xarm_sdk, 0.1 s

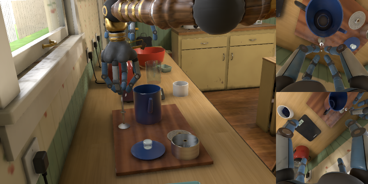R 703 -260 333, 11 12 -99, 99 1 11, 195, tips 0 -110 179, 109 0 179, 0 109 179, -109 0 179. L 757 5 179, 0 0 -100, -97 24 0, 28, tips 0 24 179, 24 0 179, 0 -24 179, -24 0 179. Camera 733 933 504, -4 -94 -35, -100 6 -6
right.set_servo_cartesian([702.7, -259.7, 332.6, 173.7, -6.6, 91.1])
right.set_gripper_position(850)
right.move_thumb(0.0, -109.6, 178.9)
right.move_index(109.4, 0.0, 179.0)
right.move_middle(0.0, 109.4, 179.0)
right.move_ring(-109.4, 0.0, 179.0)
left.set_servo_cartesian([757.5, 5.4, 178.6, 179.7, 0.2, -104.1])
left.set_gripper_position(123)
left.move_thumb(0.0, 24.2, 179.2)
left.move_index(23.5, 0.0, 178.6)
left.move_middle(0.0, -23.6, 178.8)
left.move_ring(-23.6, 0.0, 178.8)

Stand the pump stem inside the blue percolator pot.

right.set_servo_cartesian([702.4, -259.3, 332.9, 173.6, -6.5, 91.1])
left.set_servo_cartesian([758.2, 5.7, 155.2, 180.0, -0.2, -104.0])
left.set_gripper_position(122)
left.move_thumb(0.0, 24.2, 178.6)
left.move_index(24.1, 0.0, 178.5)
left.move_middle(0.0, -23.3, 179.0)
left.move_ring(-23.3, 0.0, 179.0)
